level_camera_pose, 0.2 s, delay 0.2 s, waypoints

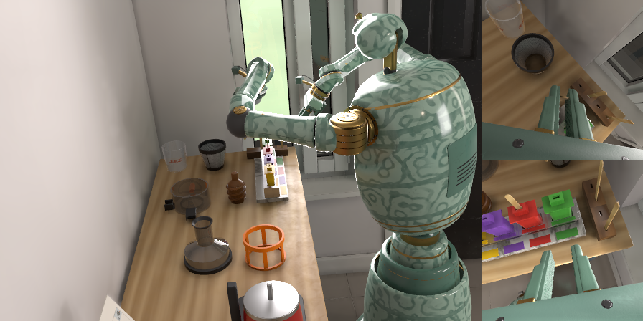R 118 864 1935, -60 80 3, 5 -1 100, 23. L -78 792 1938, -36 81 46, 79 1 61, 9. Base. Camera 1040, -5 46 89, 99 10 0
R530716734440580503505499600023 L481698734464581546579501561009 B500500500

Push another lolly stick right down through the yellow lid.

R530716734439579503504500600023 L483694721452581533557500582008
